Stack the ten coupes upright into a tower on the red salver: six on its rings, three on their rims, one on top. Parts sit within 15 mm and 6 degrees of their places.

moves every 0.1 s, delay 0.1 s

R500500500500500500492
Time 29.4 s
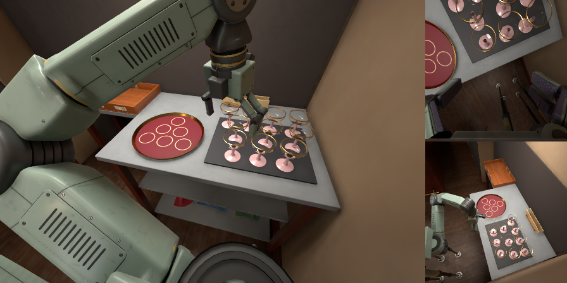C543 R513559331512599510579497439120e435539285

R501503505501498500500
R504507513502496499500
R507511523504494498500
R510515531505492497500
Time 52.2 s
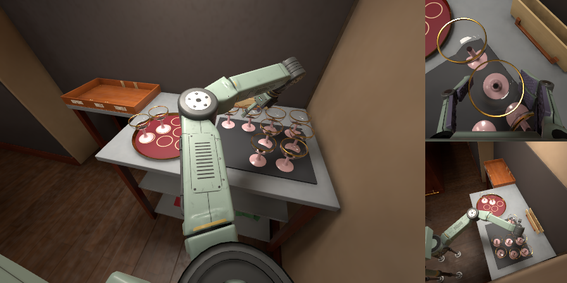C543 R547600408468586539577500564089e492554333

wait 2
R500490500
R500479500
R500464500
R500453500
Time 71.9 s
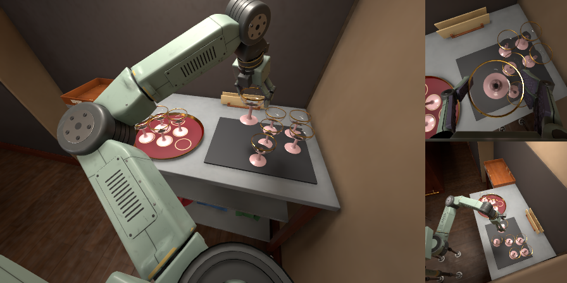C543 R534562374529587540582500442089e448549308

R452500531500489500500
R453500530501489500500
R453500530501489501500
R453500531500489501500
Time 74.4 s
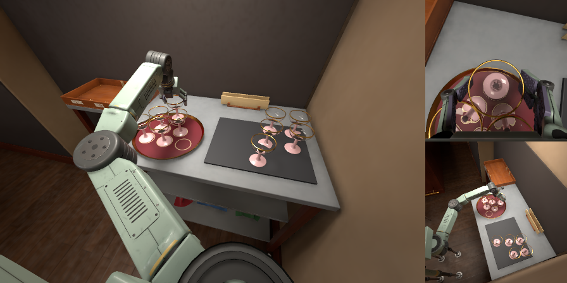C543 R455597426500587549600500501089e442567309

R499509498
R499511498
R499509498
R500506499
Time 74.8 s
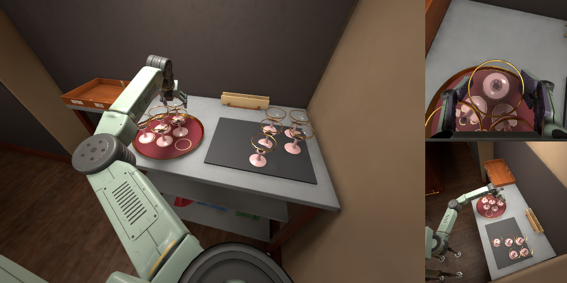C543 R455601425500587549600500501089e441569308

R500503500
R500501500
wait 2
R500501500500500500513
hold
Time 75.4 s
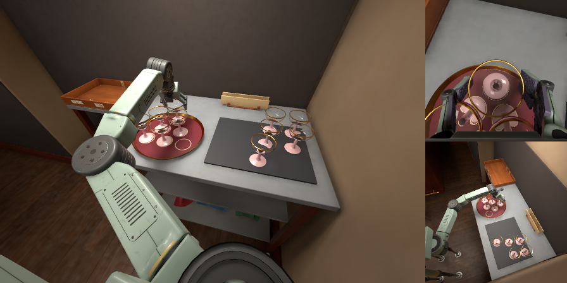C543 R455602425500587549600500501089e441570308

hold
hold
hold
hold
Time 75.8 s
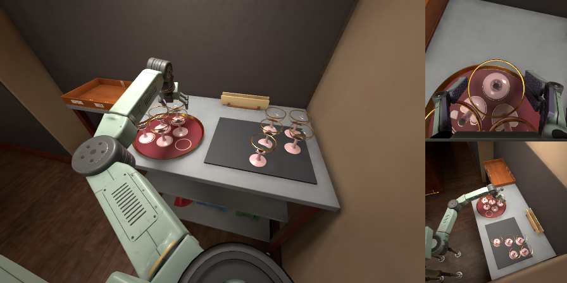C543 R455602425500587549600500501102e441570308

R500495500
R501486500
R505477497
R511472491
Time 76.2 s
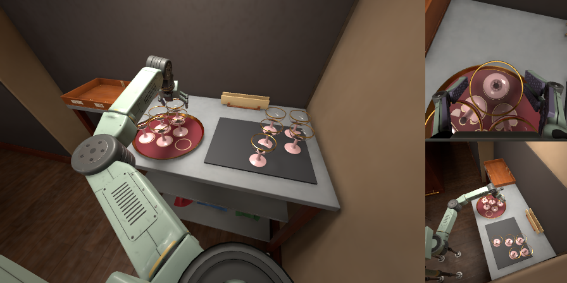C543 R455598425500587549600500501102e441567308

R521474484500501500500
R532484476500503500500
R539493471499503500500
R541497469499503500500
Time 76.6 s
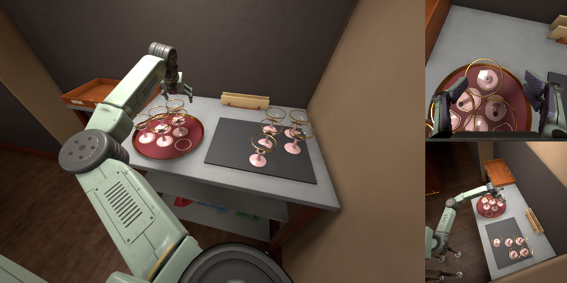C543 R464589418500587550600500499102e439563305

R542498468499503499500
R543499468498503499500
R543498468498504500500
R544498468499504500500
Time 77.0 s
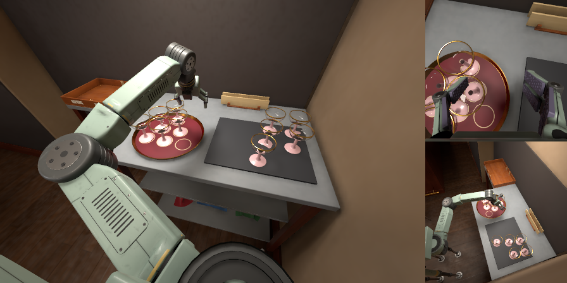C543 R482588404502587549600500495102e436561300

R542498468499503499500
R542499468498503499500
R544499468498503500500
R543498468499503500500
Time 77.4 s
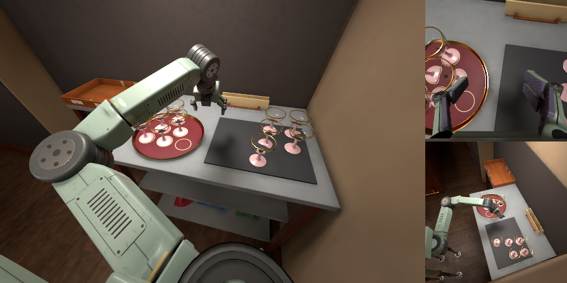C543 R500587390505588548599500490102e436558299

R542498468499504500500
R542498468499504499500e512494511
R543498469499503499500e513494513
R543498469499503500500
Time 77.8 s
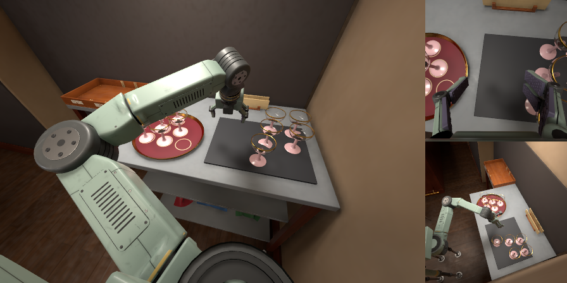C543 R519586376507588547599500485102e440554302

R542498469499504500500
R542499469499504500500
R538501472499503500500
R530503477499502500500
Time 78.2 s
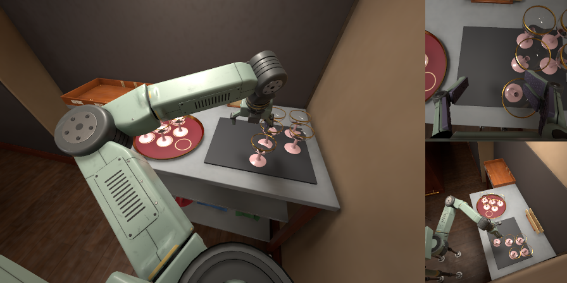C543 R538585362509588546598500480102e448549308

R522506483
R513508490499501499500
R506506496
R502503499
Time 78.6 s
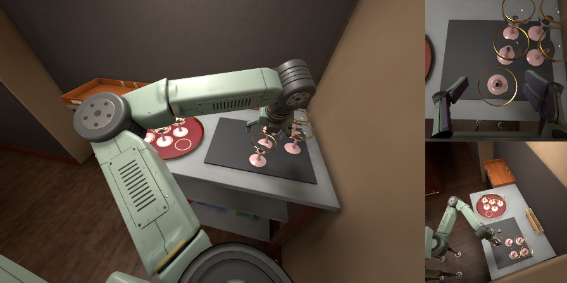C543 R548588355510589545598500478102e453546312

hold
hold
hold
R500508500
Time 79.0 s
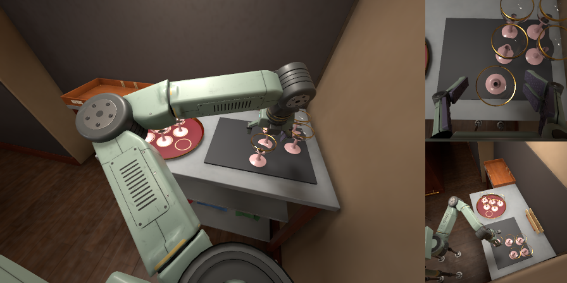C543 R548589354510589544597500478102e454547313

R499517500
R499523500
R500523499
R500517499
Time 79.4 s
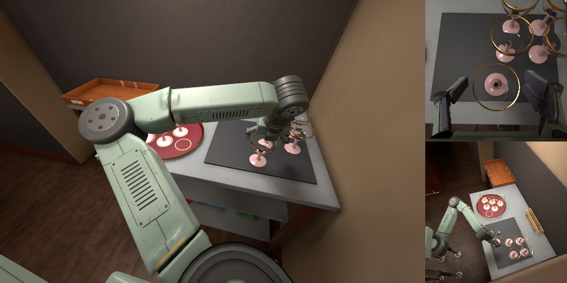C543 R548597354510589544598500478102e453550314

R500511500
R500505500
R500502500
hold
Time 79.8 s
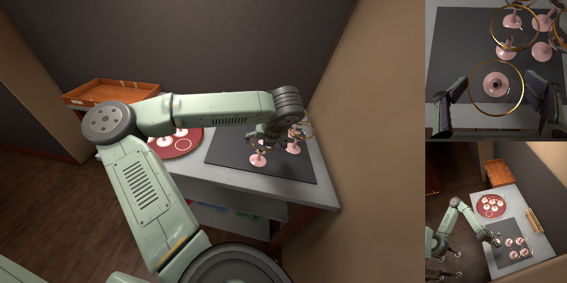C543 R548600354511589544597500478102e453552314

R500500500500500500483
hold
hold
hold
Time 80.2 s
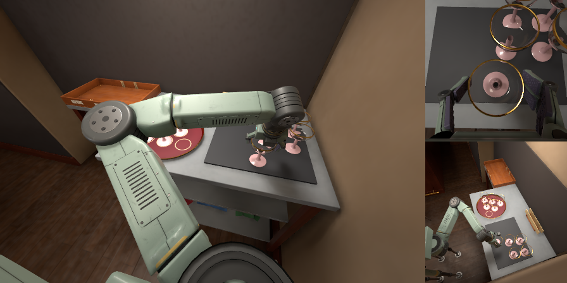C543 R548600354511589544597500478090e453552314

hold
hold
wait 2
R498491501
R494482502500498501500
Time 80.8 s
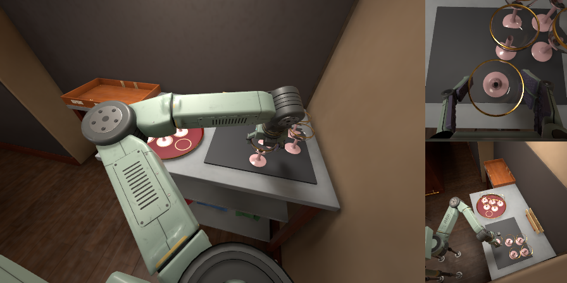C543 R548600354510589544597500478090e452551313

R483475505500495500500
R471472508500491500500
R460477512500487500500
R453486514500484500500
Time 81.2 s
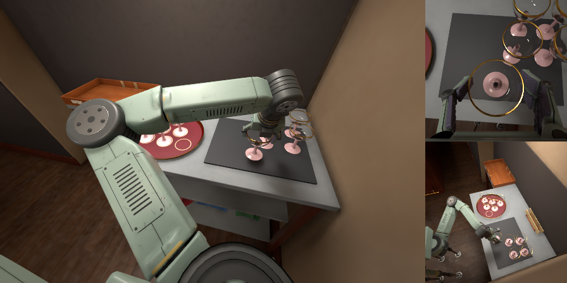C543 R539589357506589545599500488090e447547307

R450494515500484500500e480503479
R450497515500484501500
R449500515500483501500
R450502515500484500500
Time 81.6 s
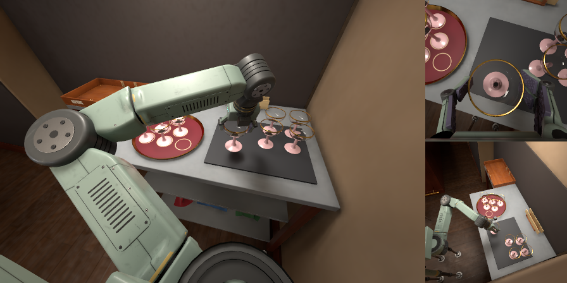C543 R517587364495589545599500512090e438548297

R450502515500484500500
R449502515500483501500
R451502515500484501500
R451502515501484500500
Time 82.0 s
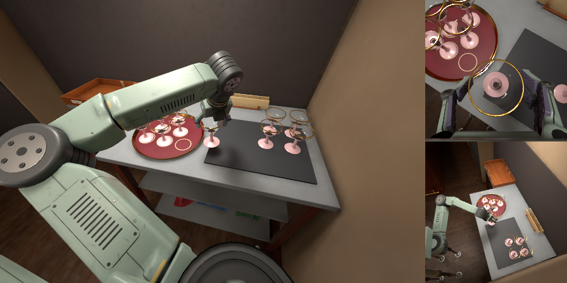C543 R495588370484589542593500536090e433549290

R449505515501483500500
R454507513500485500500
R464511511500488501500
R473515508500491501500
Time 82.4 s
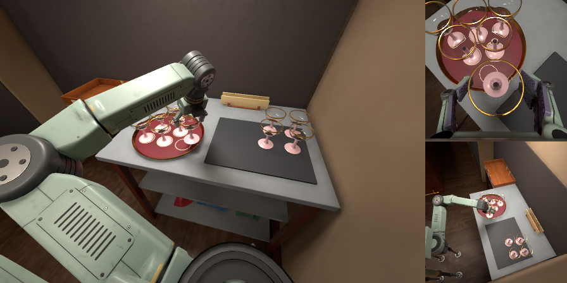C543 R474591376475589537582500557090e431551286

R486515504
R494512501500498500500
R499506500
hold
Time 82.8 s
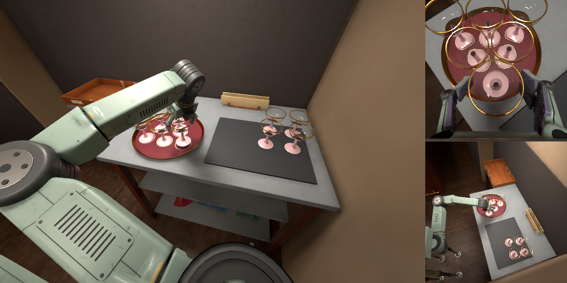C543 R468597378472589535578500563090e430553286

hold
hold
R499505501
R498510502
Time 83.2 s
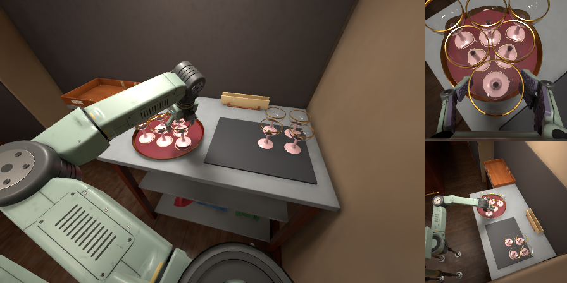C543 R468597378472589535578500563090e430554286

R498511502
R499508501
R500506500
R500504500
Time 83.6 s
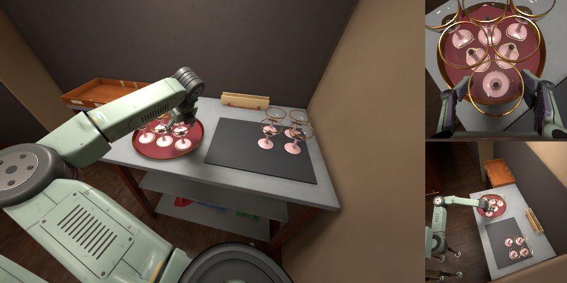C543 R467601379472589535578500563090e429555286

hold
hold
R500501500500500500512
hold
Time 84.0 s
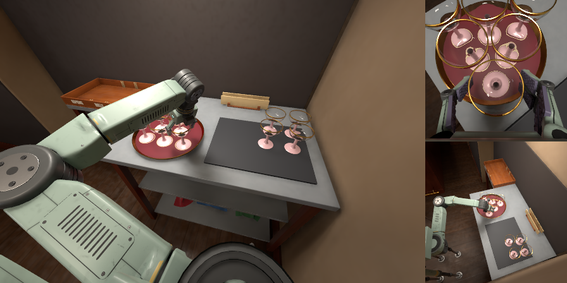C543 R467602379472589535578500563090e429556286

hold
hold
hold
hold
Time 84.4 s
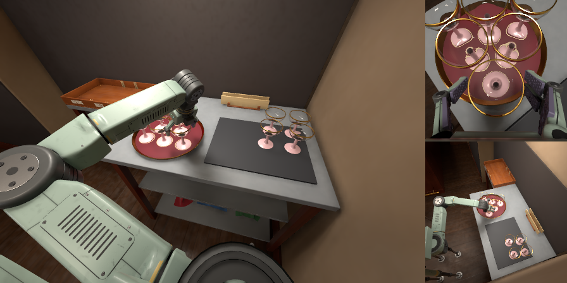C543 R467602379472589535578500563102e429556286

R500495500
R501485500500501500500
R508475499500503500500
R519467499500506500500e507488505
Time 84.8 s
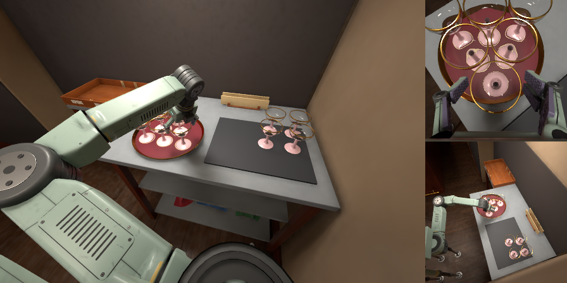C543 R469596379473589536579500561102e430553286

R532469498500511501500e509489509
R543480498501515501500
R552490498501518500500
R554497497500518500500
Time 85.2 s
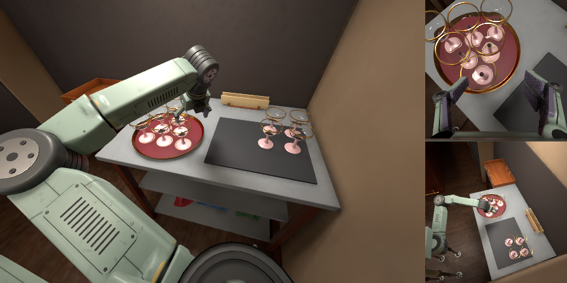C543 R486586378480589542590500543102e434549291

R554501497500518500500
R553501497501518500500
R553501497501519500500
R554501497501519499500
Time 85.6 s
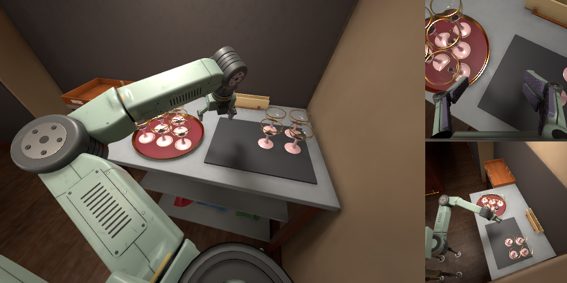C543 R507586376490588546598501520102e438549298

R554502496500518499500
R553502497500518500500
R553501497501519500500
R553501497501519499500
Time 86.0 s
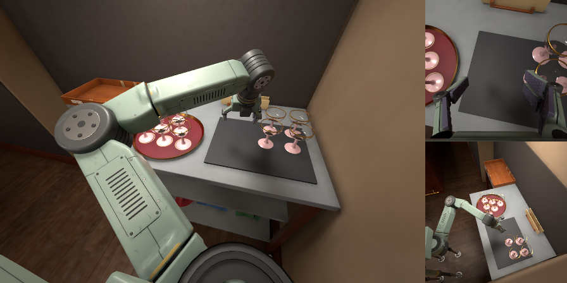C543 R533587375505588548599501488102e449549310

R554501496501519499500
R554501496501518499500
R554501496501518499500
R552501497501518500500
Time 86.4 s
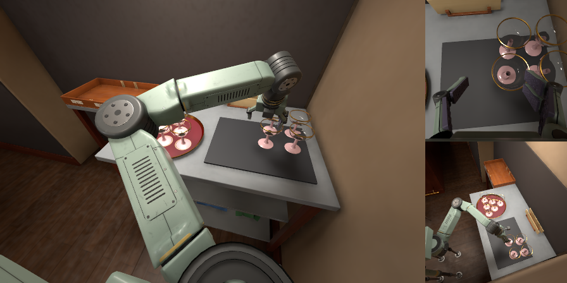C543 R557587373519587545592500461102e461550320

R552501497500518499500
R554501496500519499500e533509520
R550501496501518499500e532510518
R543501497501515499500
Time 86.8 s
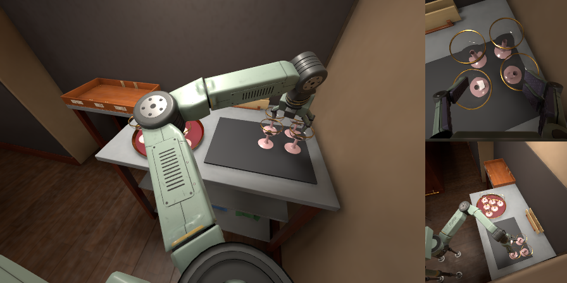C543 R580588372531587539578500438102e475554328

R532501498501511499500
R521501499501508499500
R512500499
hold
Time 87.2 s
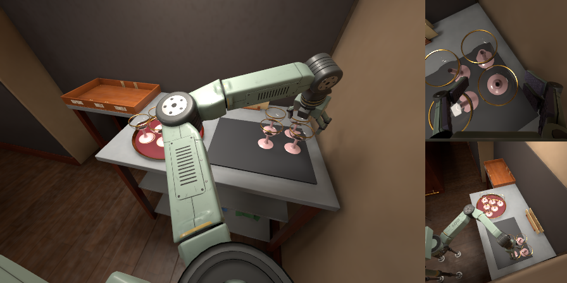C543 R591589371536587535570500428102e482555331

R501499500500500500500
hold
hold
R499508501
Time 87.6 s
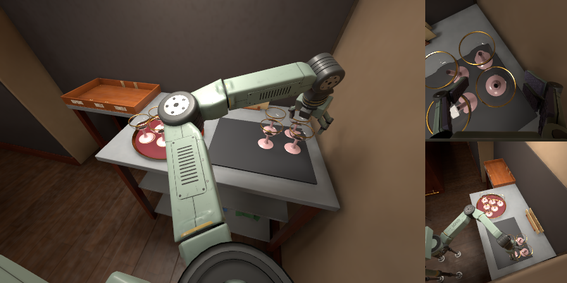C543 R591588371536587535570500428102e483555331

R500517501
R500523501
R500523500
R500518500
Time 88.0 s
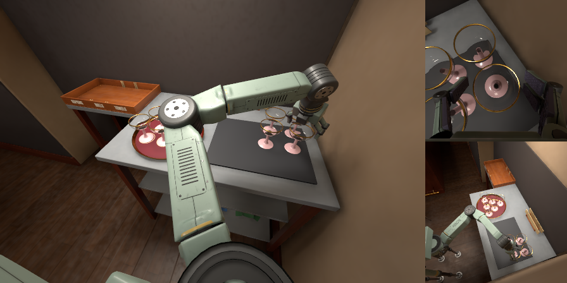C543 R591597371536587535570500428102e482559332

R500511500
R500505499
R500502499
hold
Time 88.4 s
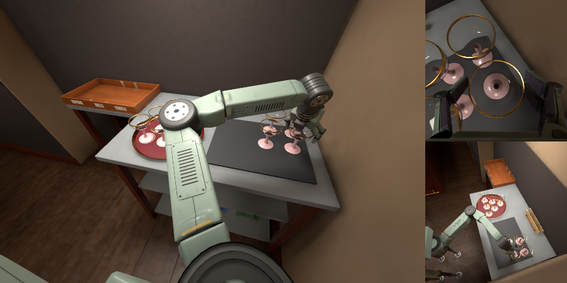C543 R591600371536586535570500428102e481560332

R500500500500501500484
hold
hold
hold
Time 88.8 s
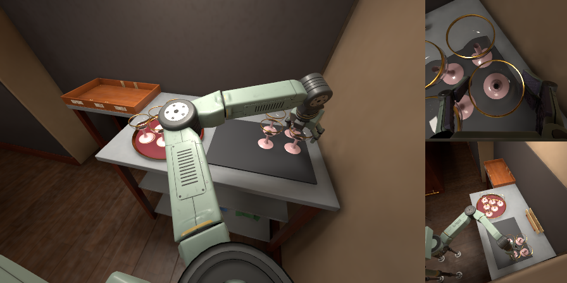C543 R591600371536586535569500428091e481561332

hold
hold
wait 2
R500491500
R500480500
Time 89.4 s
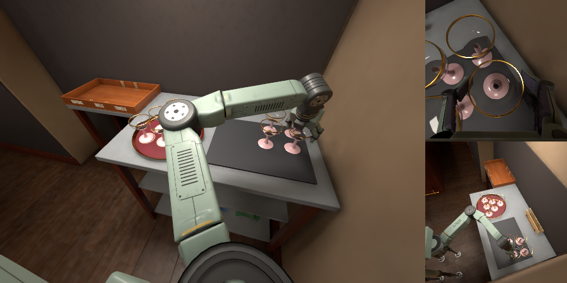C543 R591600371536587535569500428089e481560332

R499465500500499500500
R498455500
R493449501500498500500
R486449502500497500500
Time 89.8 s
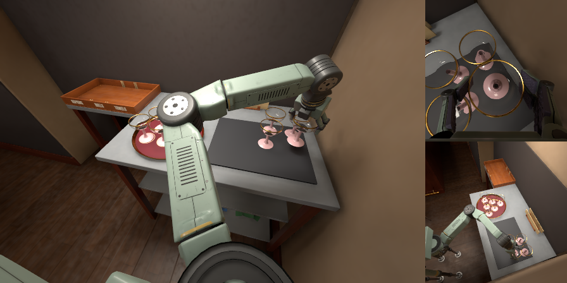C543 R590584371536587535570500429089e483551330

R477452504500495500500
R469458505500493500500
R460468506500490500500
R454478507500489500500e477501491
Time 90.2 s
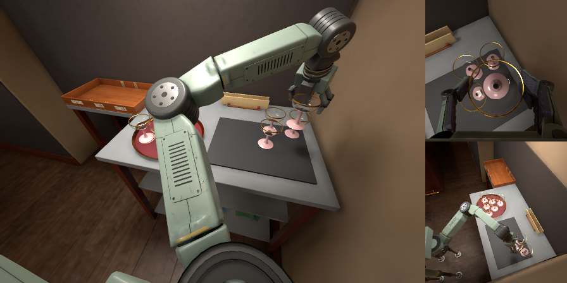C543 R579564373533586538576500435089e477543324

R449486508500488500500e473512493
R447493509500488500500e471510490
R446497509500487501500
R447499508500487501500
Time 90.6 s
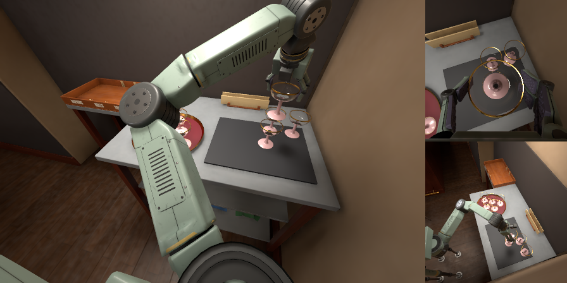C543 R556558376526586544587500450089e464546319

R447500508500488500500
R446500508500488500500
R446500508500487500500
R448500508500487500500
